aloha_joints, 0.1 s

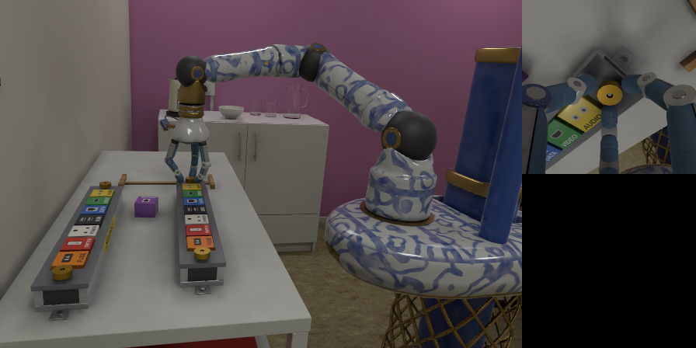R joints 75 65 81 94 114 -81 5, 492 -243 920, 0 -2 -100, -99 -17 0, 30, tips 0 -23 147, 20 12 147, -20 12 146. Torso joints 510. Base. Camera 601 730 1214, -28 -92 -28, -96 27 6
[1.316, 1.126, 1.418, 1.639, 1.994, -1.407, 0.082, 0.21, 0.000, -0.023, 0.147, 0.020, 0.012, 0.147, -0.020, 0.012, 0.146, 0.510, 0.000, 0.000, 0.000]

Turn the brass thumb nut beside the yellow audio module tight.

[1.314, 1.126, 1.417, 1.638, 1.995, -1.408, 0.083, 0.19, 0.000, -0.019, 0.147, 0.018, 0.010, 0.147, -0.018, 0.011, 0.146, 0.510, 0.000, 0.000, 0.000]
